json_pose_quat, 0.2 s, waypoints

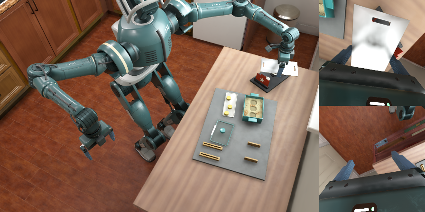R 278 -509 229, 0 0 -100, 0 100 0, 110. L 548 447 129, 1 0 -100, -49 87 -1, 103. Base. Camera 894 -685 1221, -47 39 -79, 71 70 -8
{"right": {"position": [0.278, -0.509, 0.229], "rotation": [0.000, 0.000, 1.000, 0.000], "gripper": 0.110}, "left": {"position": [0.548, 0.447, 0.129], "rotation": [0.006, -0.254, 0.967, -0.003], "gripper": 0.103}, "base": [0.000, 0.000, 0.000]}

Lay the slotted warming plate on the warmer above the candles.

{"left": {"position": [0.540, 0.466, 0.128], "rotation": [0.004, -0.392, 0.920, -0.003], "gripper": 0.094}}
